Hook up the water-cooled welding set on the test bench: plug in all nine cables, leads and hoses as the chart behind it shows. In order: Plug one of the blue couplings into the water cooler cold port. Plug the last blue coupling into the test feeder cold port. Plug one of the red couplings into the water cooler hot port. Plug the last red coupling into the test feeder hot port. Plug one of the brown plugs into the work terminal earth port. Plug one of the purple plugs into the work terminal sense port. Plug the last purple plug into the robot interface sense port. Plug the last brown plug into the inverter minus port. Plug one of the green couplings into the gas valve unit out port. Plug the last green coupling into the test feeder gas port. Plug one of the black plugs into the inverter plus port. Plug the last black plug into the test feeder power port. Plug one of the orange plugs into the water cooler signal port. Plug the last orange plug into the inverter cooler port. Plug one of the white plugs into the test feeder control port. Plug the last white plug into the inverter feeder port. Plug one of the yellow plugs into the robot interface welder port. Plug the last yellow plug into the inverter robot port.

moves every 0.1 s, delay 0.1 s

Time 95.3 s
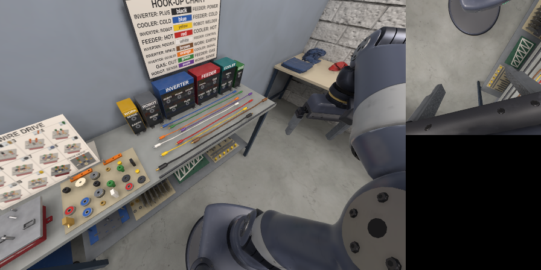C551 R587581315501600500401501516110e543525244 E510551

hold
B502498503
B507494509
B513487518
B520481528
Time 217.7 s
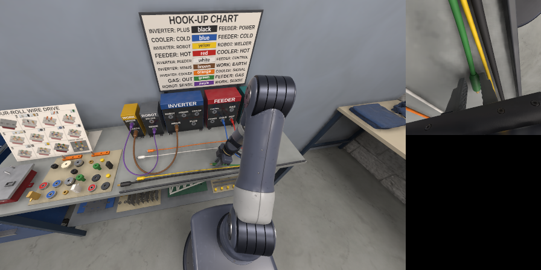C548 R525677350463593497507500400024e544545319 E492548

hold
hold
R500500499
hold
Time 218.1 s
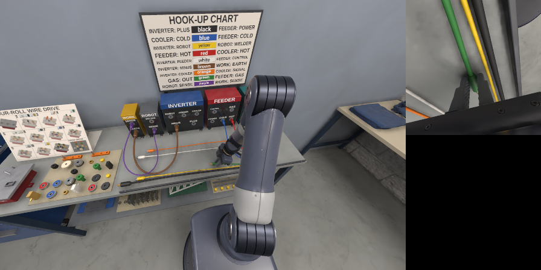C548 R525677350463593497507500400016e544545319 E492548

hold
R501483501
R502467504500501500500
R504465507500507500500
R505471511500513500500
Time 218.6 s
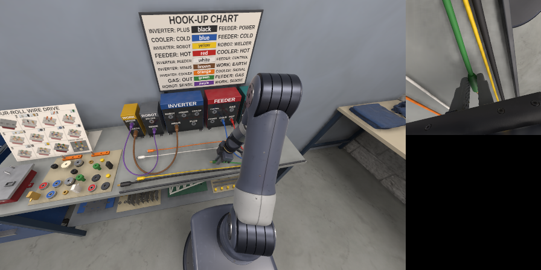C548 R525670351463593497506500400016e544541313 E492548

R507470515500517500500
R509467518500519500500
R510466519500519500500
R510467521500519500500
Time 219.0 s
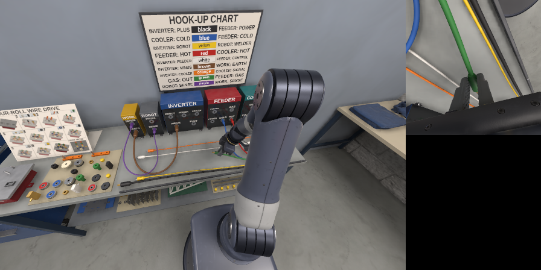C548 R528656357463593506482500402016e544535303 E492548

R511471523500519500500
R513475526500519500500
R514479528500519500500
R514483530500519500500
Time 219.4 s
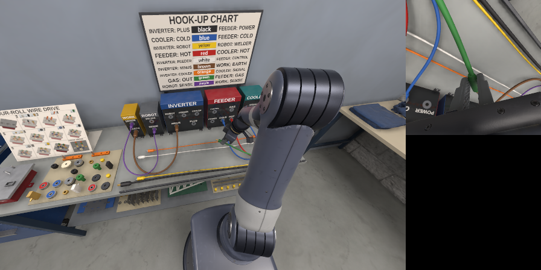C548 R533643368466593516455499411016e544532297 E492548

R514488532501519500500
R516492534501519499500
R517495535500519499500
R517497535500519500500
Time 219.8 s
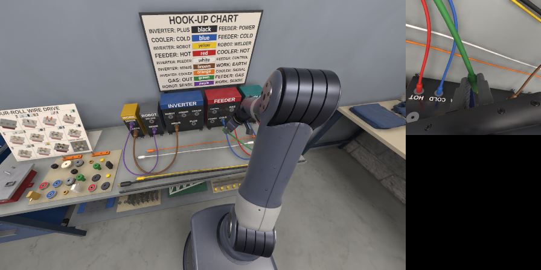C548 R539638382473593526431500427016e545533300 E492548

R516498534500520500500
R516499532500520500500
R518501535501519500500
R521504538501518499500
